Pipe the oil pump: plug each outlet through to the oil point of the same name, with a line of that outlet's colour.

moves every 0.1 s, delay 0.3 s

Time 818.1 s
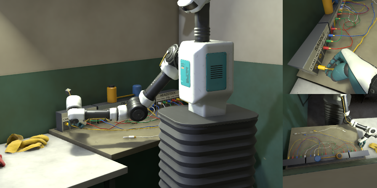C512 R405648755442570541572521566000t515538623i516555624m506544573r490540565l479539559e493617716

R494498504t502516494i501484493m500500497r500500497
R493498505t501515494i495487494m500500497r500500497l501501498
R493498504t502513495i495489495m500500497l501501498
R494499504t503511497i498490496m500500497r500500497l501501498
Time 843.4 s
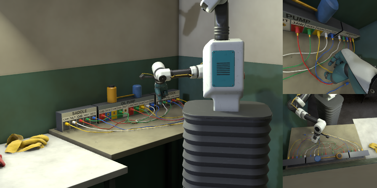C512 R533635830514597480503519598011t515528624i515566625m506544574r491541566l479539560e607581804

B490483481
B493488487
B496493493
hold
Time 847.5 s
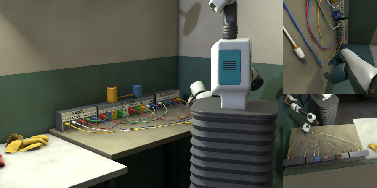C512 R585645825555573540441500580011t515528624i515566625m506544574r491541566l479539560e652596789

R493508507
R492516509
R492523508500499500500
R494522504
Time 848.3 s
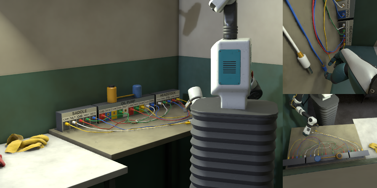C512 R582655829555573541440500580011t515528624i515566625m506544574r491541566l479539560e648610777

R499503499t501506500
Rt501506500i500495500
R500502499t501505500
Rt501506500i501494500
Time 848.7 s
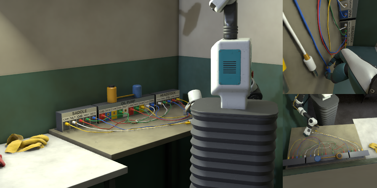C512 R582657829555573541440500580008t514531625i515565625m506544574r491541566l479539560e648612776

R500501499t501506500i501493500
Rt501502499i501496499
Rt501506497i501492497m500500499r500500499l500500499
R501501499t502510496i502488496m500500497r499500497l500500497
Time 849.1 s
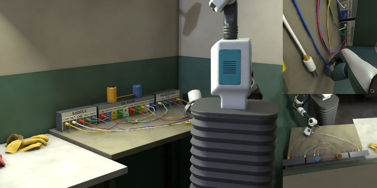C512 R581657830554573542440499580002t514536625i515563626m506544574r491541566l479539560e648612776

Rt501512496i502486495l501500497
Rm500500497r500500497
Rt501510497m500500497r500500497l501501497
Rm500500497
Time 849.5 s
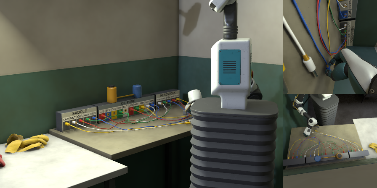C512 R581657830554573542440499580001t515537624i515562626m506544572r490541564l479539558e648611776

R500500498m500500497r500500497
R499496498m500500497r500500497l500500498
R497491497500498500500
R492484495500494500500t501510497i502489497m500500497r500501497l500500498
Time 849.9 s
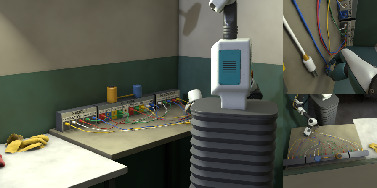C512 R581657830554573541440499580001t515537624i515561626m506544569r490541561l479540555e648611776

R486480493500490500500t501506498i501493498m500500497l500501498
R475478490500486499500t501505499i501494499m500500498r500501499l500501499
R465479486500484499500m500500501r500501501l500501501
R458481484500482500500
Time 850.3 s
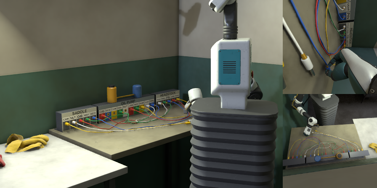C512 R579653828552573544435500576001t515537624i516561626m507544566r490541558l479540553e649608779

R455484483500482500500
R454487483500482500500t501507498i501494498
R453489483500482500500r500500501
R452491483500482500500t501508497i501493497
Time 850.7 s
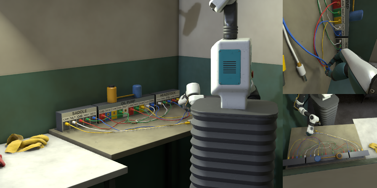C512 R564645823540573556419500558001t515536625i516561626m507544566r490542558l478541553e641619771

R452493483500482500500t501509497i501491497m500500499r499500499l500500499
R452494483500482500500t501510497i501490497m500500498
R452494484500482501500t501511496i501489497m500500497r500501498l500500498
R452496484500482501500t501512496i502488497r500501498
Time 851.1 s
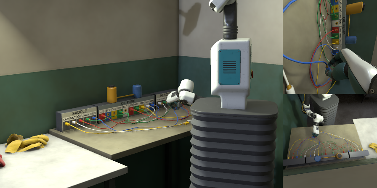C512 R543641817525573564407501535001t515536625i516561625m507544566r490542559l478541553e623631757

R452497485500482500500
R452497485500482500500l500501499
R451498486500482501500
R451499486500482501500
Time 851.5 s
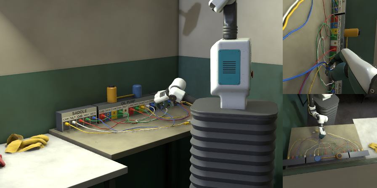C512 R522639810507573568400500510001t514536624i516560626m507545563r490543557l478541551e606635748

R452500487500482500500
R452501488500482500500
R452502489500482500500
R453503491500482501500
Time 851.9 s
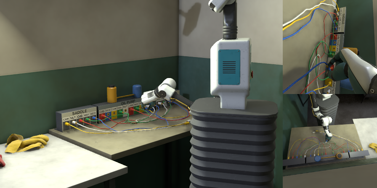C512 R503639805491573568401500487001t514536624i516560626m507544563r490543556l478542551e594634746

R454505492499482501500
R456507495499482500500
R459508498500482500500
R468508501500485501500
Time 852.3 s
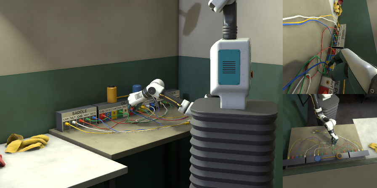C512 R479641801472573562409501458001t514536624i516560626m507544563r490543556l478542551e577629749

R477508503500488501500
R487507505500491500500
R493505504500494500500
R497502502t501510497i501490497m500501499
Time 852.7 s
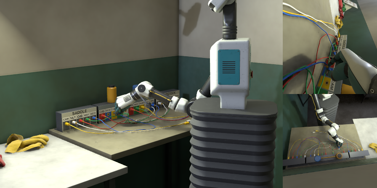C512 R462645800458573554422500438001t514536624i516560626m507544563r490543556l478542551e567623755

Rt501507498i501493498
Rt501506499i501494498m500500501r500499501l501499501
Rm500499503r500499502l501499502
hold
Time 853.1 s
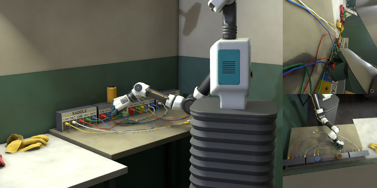C512 R458648802454573550426500432001t514536624i516560626m507545563r490543556l478542551e565622758

Rt501507498m500499503r500500502l501499502
R502498499
R503498499
hold
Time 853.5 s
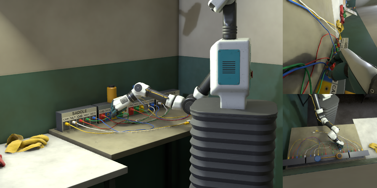C512 R459647802454573550426500432001t514536625i516561626m507544565r490542558l478541552e565622758

hold
hold
R500497500499502499500
R499496502498503498500
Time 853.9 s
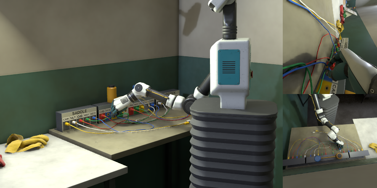C512 R459647802454573550426500433001t515536625i516561626m507544567r490542559l479540553e566622758

R498497503
R498498503499501500500
R498498503
R497497502
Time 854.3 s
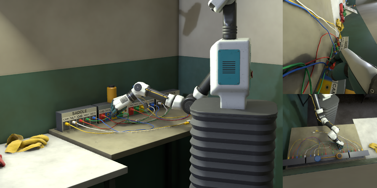C512 R459647803457575550424500434001t515536625i516561626m507544567r490542559l479540553e564621758

R497498502
R498498502
R499498501
hold
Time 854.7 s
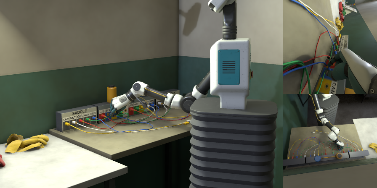C512 R457647804457575550424500435001t515536625i516561626m507544567r490542559l479540553e563620759

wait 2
Rt501512496i501488496l500500501
Rt502519493i503481493l500501500
R500498500t503523491i504478491m500501498r500500498l500501499
R499498501l500501498
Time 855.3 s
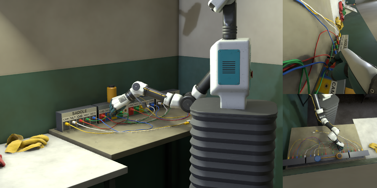C512 R457647805457575550424500435001t515536625i516561626m507544567r490542559l479540553e563619760

R498497503m500500497r500501497
R497498505i501478491m500500498l500500498
R495498506501499500500
R494498506
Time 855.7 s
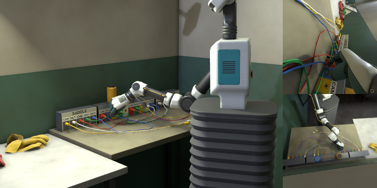C512 R457647805457575550424500435000t515537624i519560626m507545565r490542558l478541552e562619760

R495497507t502524490i500476489m500501499
R496497507t502528487i501472486
R496497506500499500500t503532484i502468483
R495498507t504535481i502464480
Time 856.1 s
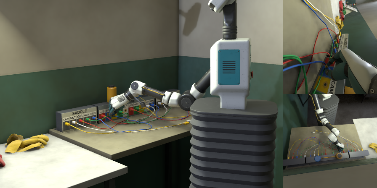C512 R455647808457575550425500434000t516538624i520560626m507544563r490543556l478541551e560616762

R495497508t505538478i506461477l500501500
R496496508t506542474i508458473
R497496506
R497496506t506541475
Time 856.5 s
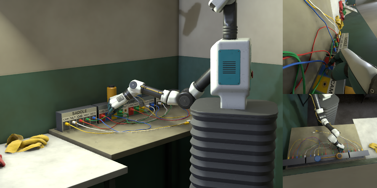C512 R453647809456576549425500433000t516538624i517560626m507545562r490543556l478541551e558614764

hold
hold
R498497501501502501500
R500498496501503501500
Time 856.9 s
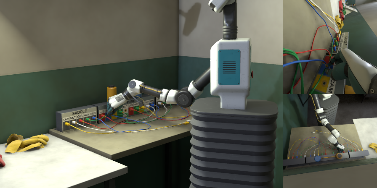C512 R452647810456576548426500433000t516540624i516561625m507545562r490543556l478542551e557613764

R501498495
R502497496t506540476i509458474
Rt504529485i506467483m500500502r500499502l500499501
R501497498t502507496i502487495m500498506r500496504l501498505
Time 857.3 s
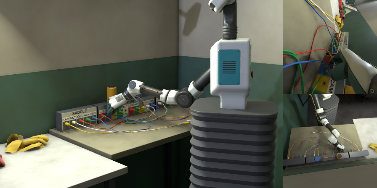C512 R453647810457575550424500435000t515539624i516561625m507545562r490543556l478542551e558615763

Rt501491501i500503500m500497508r500498508l501497506
Rt501489501i499506500m499499509r500499507l501498507
Rt501489501i499507501r500500505
Rt501493500i499506500l500500502
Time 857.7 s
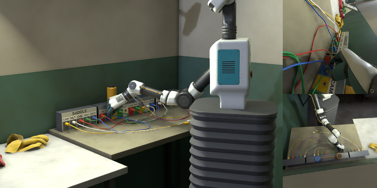C512 R453647809457575550424500435000t514537624i516560625m507544566r490541559l478540553e558615763

Rt500498500i499505500m500500502r500500502l500500501
Rt500501500
Rm500500501
R502493497501501500500i499502501
